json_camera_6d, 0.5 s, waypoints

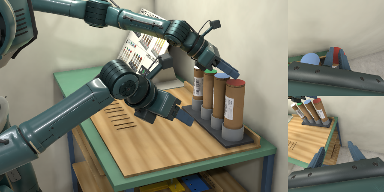R 72 45 960, 57 37 73, 70 25 -67, 67. L 268 -68 1254, 82 55 16, -7 38 -92, 16. Base. Camera 656, -3 -92 -38
{"right": {"position": [0.072, 0.045, 0.960], "rotation": [0.429, -0.896, 0.116, 0.699, 0.248, -0.670], "gripper": 0.067}, "left": {"position": [0.268, -0.068, 1.254], "rotation": [0.566, -0.747, -0.350, -0.068, 0.380, -0.922], "gripper": 0.016}, "base": [0.000, 0.000, 0.000]}

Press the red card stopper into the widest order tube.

{"right": {"position": [0.072, 0.045, 0.961], "rotation": [0.428, -0.896, 0.116, 0.700, 0.248, -0.670], "gripper": 0.067}, "left": {"position": [0.270, -0.042, 1.258], "rotation": [0.558, -0.746, -0.364, -0.098, 0.376, -0.921], "gripper": 0.015}, "base": [0.000, 0.000, 0.000]}
